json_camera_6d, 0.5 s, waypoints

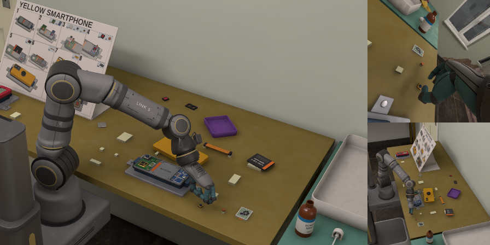R 48 212 1482, -6 84 53, 66 43 -61, 12, tips 15 22 91, 14 56 92, 5 37 62. Base. Camera 991, 6 -85 -53
{"arm": {"position": [0.048, 0.212, 1.482], "rotation": [0.746, -0.318, 0.586, 0.664, 0.432, -0.610], "gripper": 0.012, "thumb": [0.015, 0.022, 0.091], "index": [0.014, 0.056, 0.092], "middle": [0.005, 0.037, 0.062]}, "base": [0.000, 0.000, 0.000]}

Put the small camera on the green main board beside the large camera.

{"arm": {"position": [0.048, 0.234, 1.497], "rotation": [0.766, -0.306, 0.566, 0.641, 0.439, -0.630], "gripper": 0.012, "thumb": [0.015, 0.022, 0.090], "index": [0.014, 0.056, 0.092], "middle": [0.005, 0.037, 0.062]}, "base": [0.000, 0.000, 0.000]}
